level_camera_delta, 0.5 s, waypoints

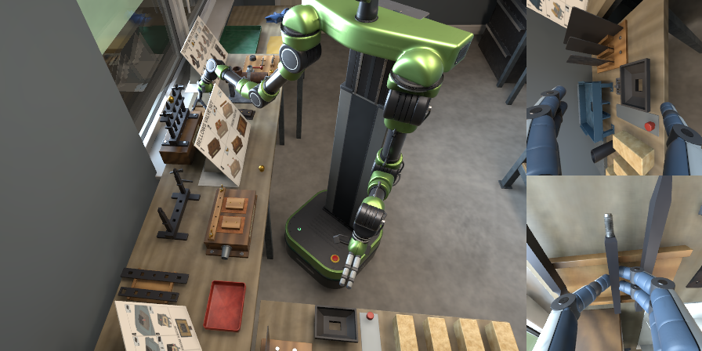R -383 1188 1507, -3 96 -27, 99 0 -11, 6, tips 0 -11 145, 12 11 146, -12 11 147. L 211 1120 465, -38 56 -74, 18 83 53, 126, tips 0 75 145, 12 -74 147, -12 -74 147. Base. Camera 1214, -5 77 64, 100 6 0

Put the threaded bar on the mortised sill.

R509441500507495504494t500530481i500474486m500475487 L500500500500500500500i500500500m500500500 B500500500
